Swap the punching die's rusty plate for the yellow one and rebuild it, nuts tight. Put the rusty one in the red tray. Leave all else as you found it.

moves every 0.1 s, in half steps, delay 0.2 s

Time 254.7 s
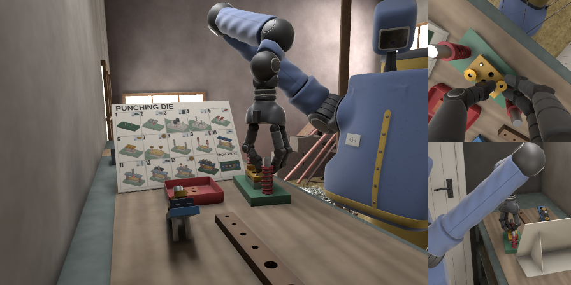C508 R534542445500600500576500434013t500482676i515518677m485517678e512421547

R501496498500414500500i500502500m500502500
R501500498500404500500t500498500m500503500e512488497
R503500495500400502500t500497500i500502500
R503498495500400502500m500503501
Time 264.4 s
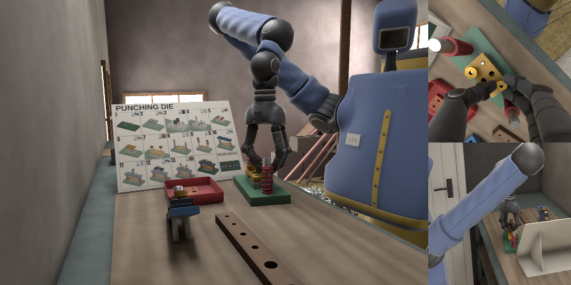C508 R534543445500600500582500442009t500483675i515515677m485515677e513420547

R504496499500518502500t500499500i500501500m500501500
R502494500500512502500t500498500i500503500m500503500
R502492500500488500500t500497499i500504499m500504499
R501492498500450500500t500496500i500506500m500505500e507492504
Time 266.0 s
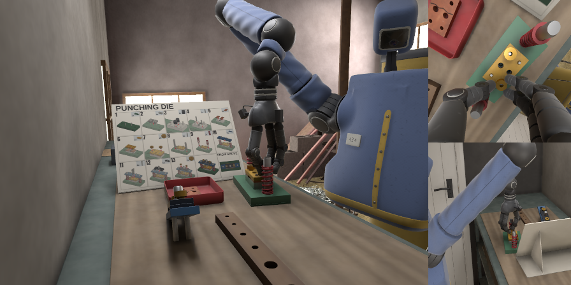C508 R534542444500600500572500569015t500481677i515519679m485518678e520413545

R502498501500594500500t500522489i500482492m500483492
R502496501500600500500t500523488i500480492m500482492e483518504
R503496503500602500500t500525488i500479492m500481492
R505496503500600500500m500480492e484516504
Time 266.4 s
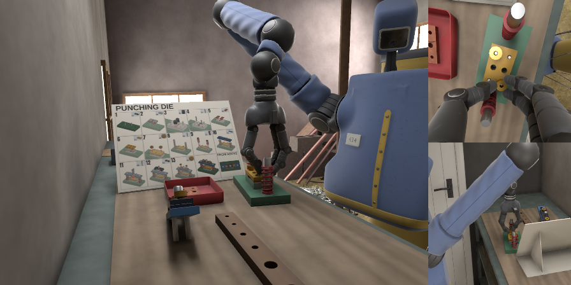C508 R534543444500600500597500526010t500484675i515517677m485515677e517416546

R504496501500596500500i500480492m500481492
R504496501502578500500t500512495i500490497m500491497
R504496501502552500500t500500499i500500499m500501500
R504494499500528500500t500499500i500502500m500502500e499502502
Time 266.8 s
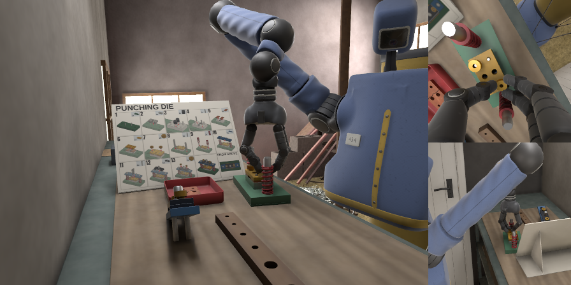C508 R534543444500600500589500455009t500484675i515516677m485515677e514419547

R504492499t500498499i500503499m500503499
R504492499500478500500t500497500i500504500m500503500
R501494498500442500500m500503500
R501498496500416502500t500498500e512488497
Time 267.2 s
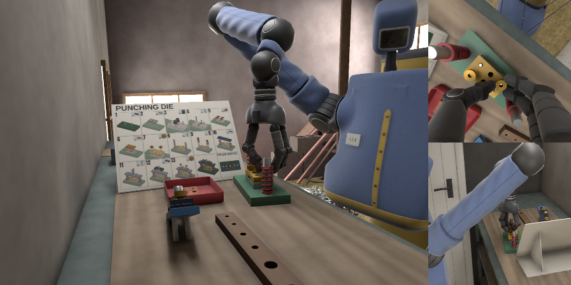C508 R534542445500600500575500434015t500480676i515519678m485518677e513420547

R501498498500404502500t500498500i500502500m500503500
R503498497500400500500t500497501m500503501e516484498
R503498497500398500500i500502501
R503498497500398500500t500503501i500497501m500497501e514486499
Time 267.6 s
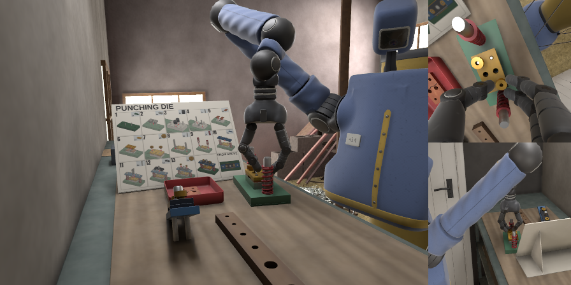C508 R534542444500600500598500482020t500478676i515521677m485520677e515417547

R503498495498400500500m500496500
R503500497498414500500t500504500i500495500m500495500e512488499
R504502499500450500500t500505500i500494500m500495500
R502502500500492502500t500504498i500495498m500497499
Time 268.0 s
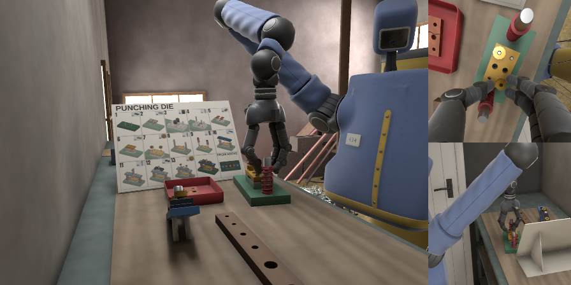C508 R534542444500600500585500553019t500479677i515521678m485520678e519414546

R502502500500530500500t500514494i500489495m500490496
R502502500500558500500t500522489i500482492m500483492
R500500500500582500500t500525488i500481492m500481492e483518504
R502498501500596500500t500526487i500480492m500481492
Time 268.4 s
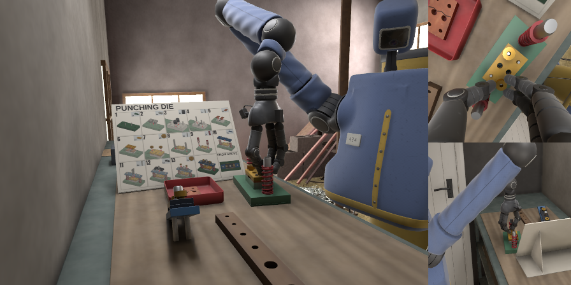C508 R534542444500600500577500563013t500482676i515518678m485517678e519413546

R503498503500602500500i500479491m500481492e483518504
R503498503500600500500t500526487i500478491m500481492
R504498501502598500500e484518502
R504498501502594500500t500522489i500482492m500484493
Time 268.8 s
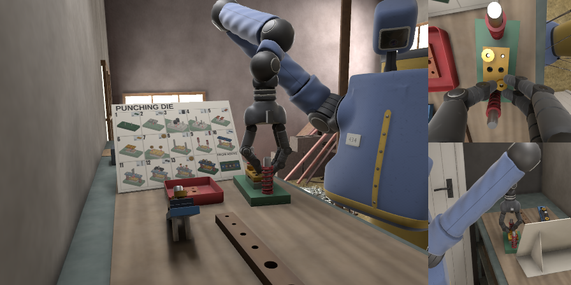C508 R533543444500600500600500503009t500484675i515517677m485515677e516417547

R504498501500572500500t500509496i500492497m500493497
R504498501500546500500t500499500i500501500m500501500e490508502
R504496499500524500500t500498500i500502500m500502500
R504492499500506500500t500498500i500503500m500502500
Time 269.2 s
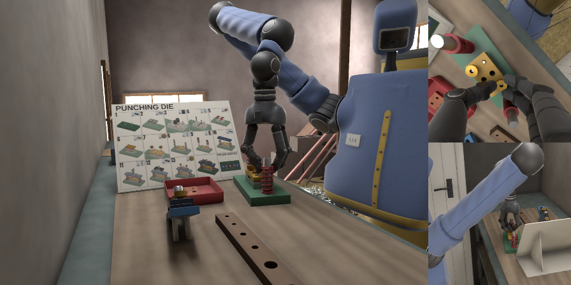C508 R534543445500600500582500442010t500483675i515517677m485515677e513420547

R502492500500472500500t500498500i500504500m500503500
R501494498500434502500m500503500e510490500
R501498496500410502500
R503498495500402500500t500498500m500503500e514486499
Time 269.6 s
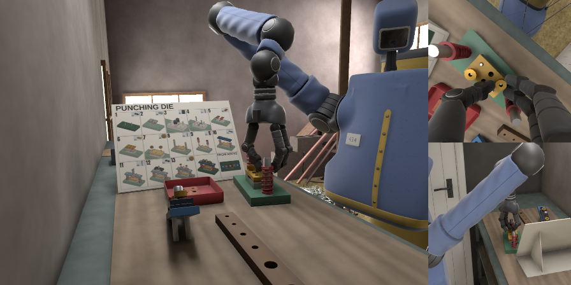C508 R534542445500600500580500440017t500480676i515520678m485518677e513420547

R503496497500400500500t500497500i500501500
R503496497500400500500t500497501m500503501e515484501
R503500497500400500500t500503501i500496500m500497501
R503500497498402500500t500503501m500497501e514488497
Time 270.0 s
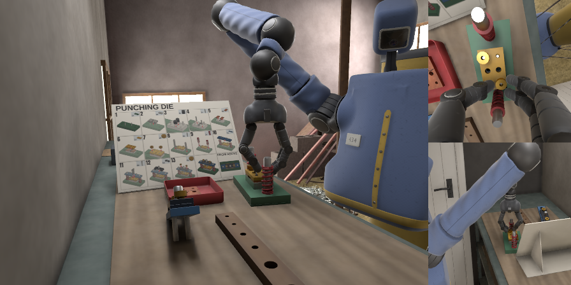C508 R534542444500600500600500504021t500478676i515522678m485521677e517416547

R503500497498420500500t500505500m500496500
R503502497500458500500t500505500i500496500m500495500
R502504500500500500500t500503499i500498499m500498499
R502502500500536500500t500512495i500491497m500491497
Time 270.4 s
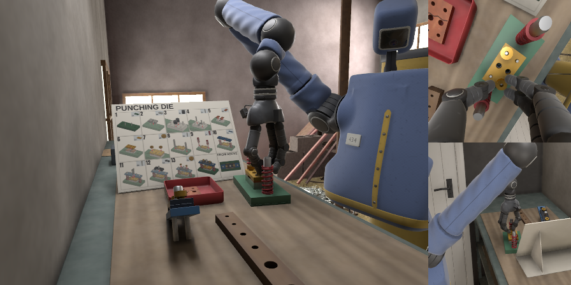C508 R534542444500600500575500566017t500480677i515520678m485519678e520413546

R502500501500564502500t500522489i500483493m500483493e488512503
R502500501500586502500t500526486i500480491m500480491
R502498501500598500500i500480492e483516506
R502498501500600500500t500526487i500479492m500482492
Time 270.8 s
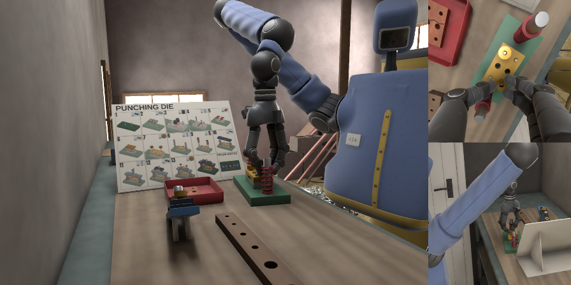C508 R534543444500600500586500551011t500483676i515518677m485516677e518415546

R504498501500600500500t500526487e483518504
R504498501500598500500i500479491m500482492
R504496501500590500500e484518504
R504498499500556500500
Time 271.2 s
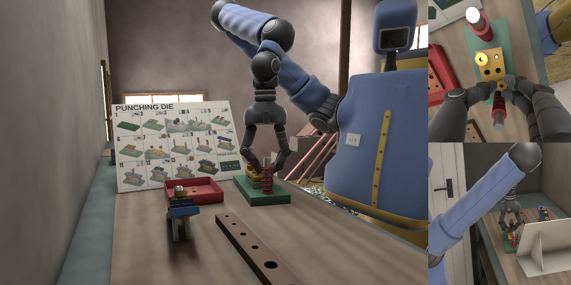C508 R533543444500600500598500482009t500484675i515516677m485514676e515418546

R504498499500522500500
hold
hold
hold
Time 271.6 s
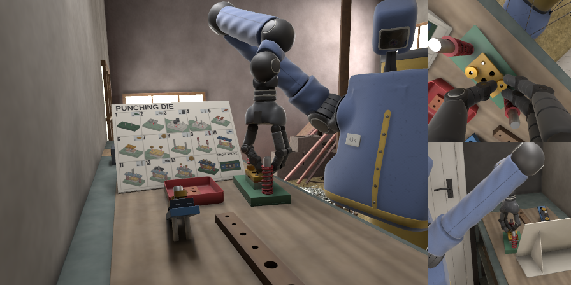C508 R534543445500600500581500442009t500484675i515516677m485514676e513420547

hold
R504496499500510500500t500516493i500488495m500489496
R504496499500520500500t500503499i500498499m500498499
R504494499500516500500t500499500i500501500m500501500
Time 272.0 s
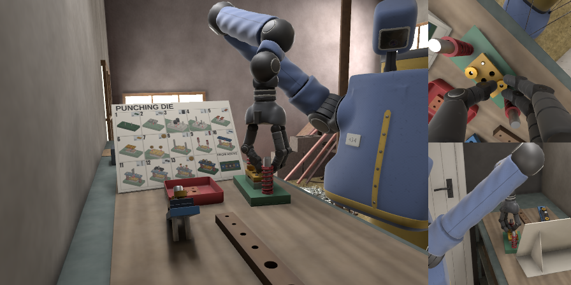C508 R534543445500600500581500442009t500484675i515516677m485514676e513420547

R503490497500500500500t500498500i500502500m500502500
R503492497500464500500t500497500i500503500m500503500e509490502
R503494497500428500500i500503500m500503500e513484501
R501496498500408502500t500498499m500503500
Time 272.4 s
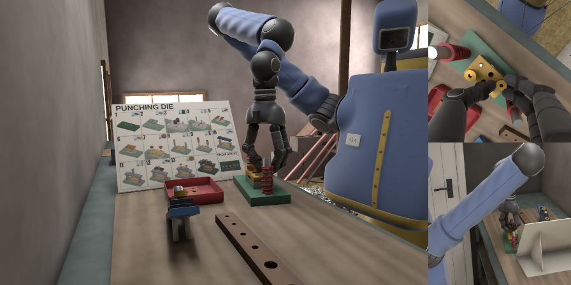C508 R534542445500600500576500435014t500481676i515518677m485516677e513421547

R501498496500402500500e512488499
R501498496500400500500t500498500i500502500m500503500
R503498497498400500500t500498501i500501501m500502501e515486501
R505498497498400500500t500502501i500497501m500498501
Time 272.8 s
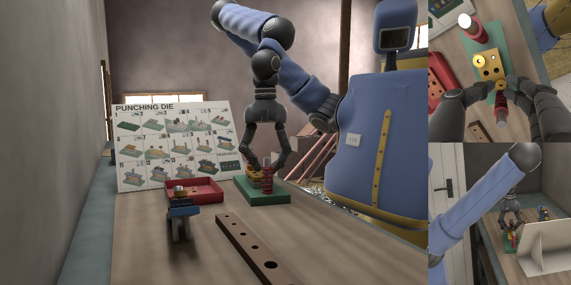C508 R534542444500600500599500489019t500479675i515521677m485519677e516417547

R503500497500402502500
R501502498500426502500i500495500m500496500e509492496
R504504499500466500500t500504501i500495500m500495500
R504502501500508500500i500499499m500501500
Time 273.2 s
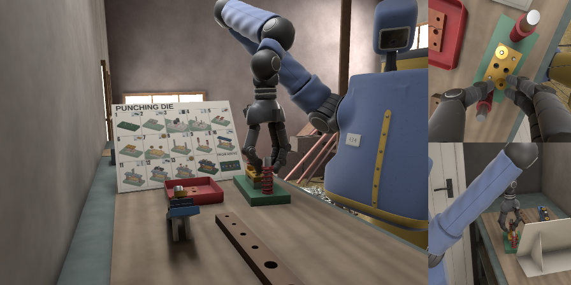C508 R534542444500600500581500558018t500479676i515520678m485519678e519414546

R500500500500542500500t500503499i500497499m500498499
R500500500500570500500t500511494i500491496m500492496e484514504
R502498501500588500500t500518491i500485494m500484494
R502498501500598500500t500519490i500483493m500482493e483516506
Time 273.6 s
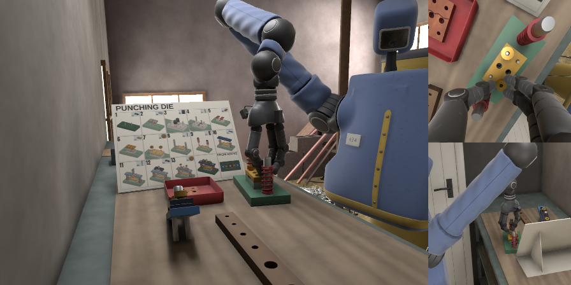C508 R534543444500600500580500560013t500482677i515518678m485518678e519414546

R502498501500600500500t500522488i500481492m500481492
R502496501500600500500e483518504
R504496501500598500500t500523488
R504496501500584500500t500522489e488514501
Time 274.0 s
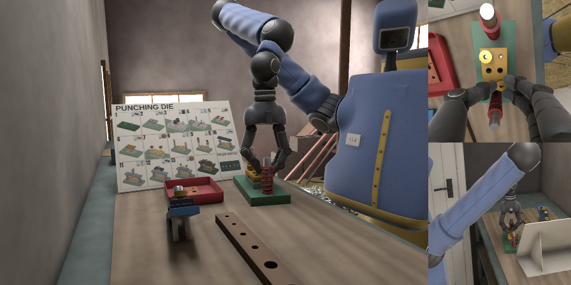C508 R534543444500600500600500496009t500484675i515515677m485515677e516417547

R504496499500550500500t500517492i500487495m500486494
Rt500518492
Rt500521490i500485494m500483493
Rt500524488i500482492m500481492
